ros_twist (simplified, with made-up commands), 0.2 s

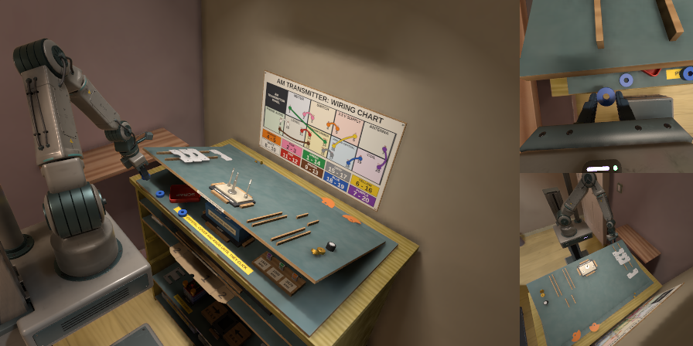R 390 351 916, 32 1 -95, 2 -100 -1, 32. Base. Camera -74 -739 1700, 59 58 -56, 73 -68 7

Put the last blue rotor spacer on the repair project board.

twist: {linear: {x: 0.060, y: 0.001, z: -0.177}, angular: {x: 0.00, y: 0.00, z: 0.00}}
gripper: {position: 0.029}
cmd_vel: {linear: {x: 0.000, y: 0.000}, angular: {z: 0.00}}
